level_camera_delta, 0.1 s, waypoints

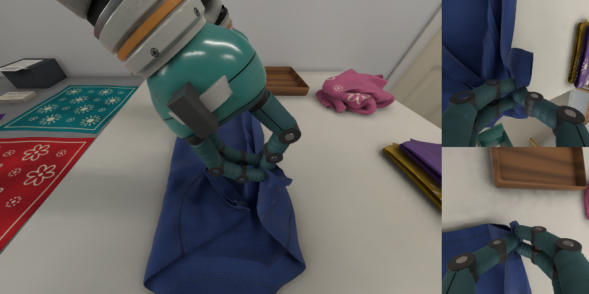R 62 185 396, 44 84 32, 90 -44 -7, 0, tips 0 -6 143, 12 7 145, -12 7 146. L 50 150 121, 56 83 2, 83 -55 -5, 0, tips 0 6 142, 12 -6 145, -12 -7 144. Base. Head 0 45. Camera 1047, 0 71 71, 100 0 0

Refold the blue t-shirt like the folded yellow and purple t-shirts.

R486508502510500486501t500509495i500491496m500490496 L460515500510513480500t500493496i500508497m500506497 B500500500 E500498
